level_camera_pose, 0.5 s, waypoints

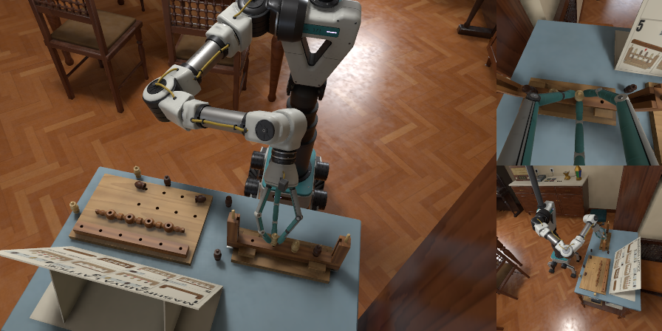R 108 875 480, -4 82 -57, -83 28 48, 16, tips 0 -15 199, 13 7 200, -11 7 199. Base. Camera 1758, 4 77 63, 100 -5 0
R527719370496582443417528548016t500500500i500500500m500500500 B500500500

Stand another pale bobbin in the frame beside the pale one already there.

R527722370496582442417529547001t500511497i486489494m513493495
